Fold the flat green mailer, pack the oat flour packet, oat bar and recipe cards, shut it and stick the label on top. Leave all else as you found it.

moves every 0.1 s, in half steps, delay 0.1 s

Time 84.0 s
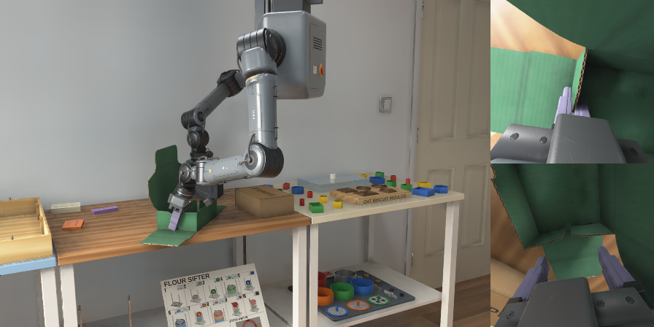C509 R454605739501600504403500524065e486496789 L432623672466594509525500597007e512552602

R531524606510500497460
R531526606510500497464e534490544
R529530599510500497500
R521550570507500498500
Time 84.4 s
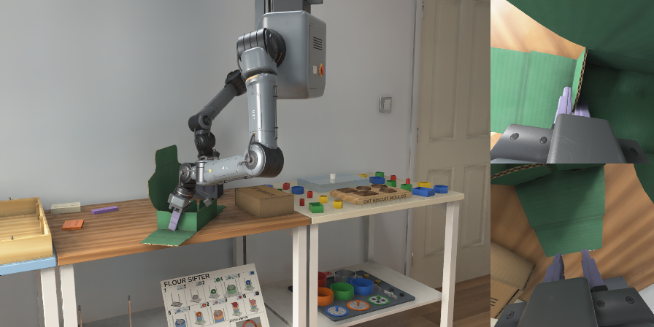C509 R459610760503599510403500524017e493494799 L432623672466594509525500597007e512552602

R515570540504502498500
R509560517
R503538505502500501500
R502524497
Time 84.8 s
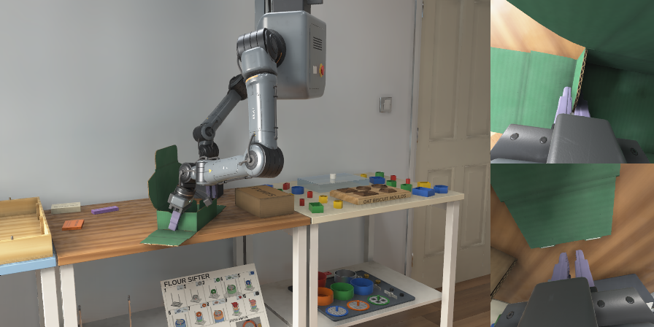C509 R461623768504599513403500525014e495501797 L432623672466594509525500597007e512552602

R503518492
R499508482
R495504468
R496506469
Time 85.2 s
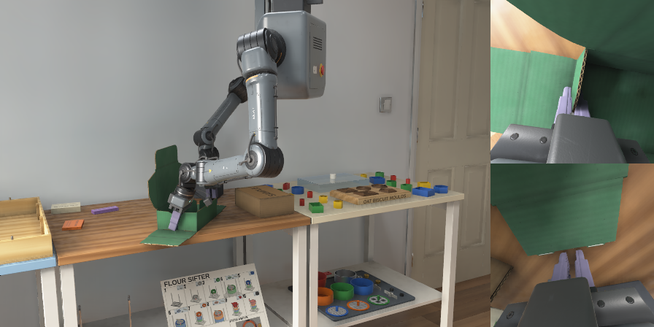C509 R461624766504599514403500525014e493503794 L432623672466594509525500597007e512552602

R499504479
R498502480
R496498479
R496494479
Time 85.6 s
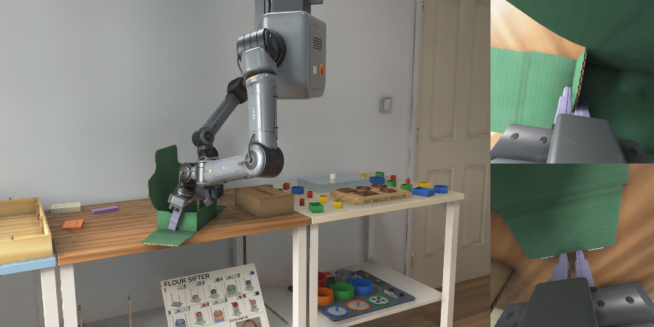C509 R461624765504599516403500525014e493503794 L432623672466594509525500597007e512552602

R496486479
R496480476492500501500e497482508
R494476475490500503500
R496484476
